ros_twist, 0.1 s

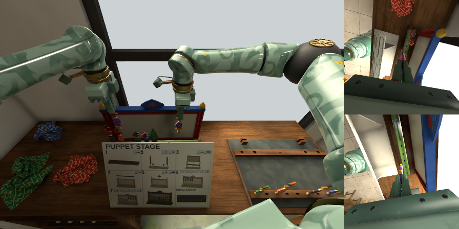R 460 -174 316, 1 1 -100, 96 -28 0, 4. L 513 71 368, 0 1 -100, 96 -28 0, 4. Base. Camera 106 -26 684, 69 -22 -69, -31 -95 0

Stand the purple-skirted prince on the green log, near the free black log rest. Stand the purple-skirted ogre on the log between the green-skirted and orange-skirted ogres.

right_twist: {linear: {x: 0.000, y: 0.000, z: 0.000}, angular: {x: 0.00, y: 0.00, z: 0.00}}
right_gripper: {position: 0.000}
left_twist: {linear: {x: 0.024, y: -0.014, z: -0.114}, angular: {x: 0.00, y: 0.00, z: 0.00}}
left_gripper: {position: 0.000}
cmd_vel: {linear: {x: 0.000, y: 0.000}, angular: {z: 0.00}}
